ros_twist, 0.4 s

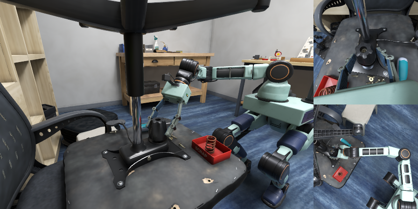R 702 -37 626, 64 27 -72, 40 -92 2, 77. Base. Camera 942 390 886, -45 -83 -33, -88 47 0

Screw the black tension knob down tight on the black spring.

twist: {linear: {x: 0.006, y: -0.009, z: 0.001}, angular: {x: 0.03, y: -0.04, z: 1.18}}
gripper: {position: 0.077}
cmd_vel: {linear: {x: 0.000, y: 0.000}, angular: {z: 0.000}}
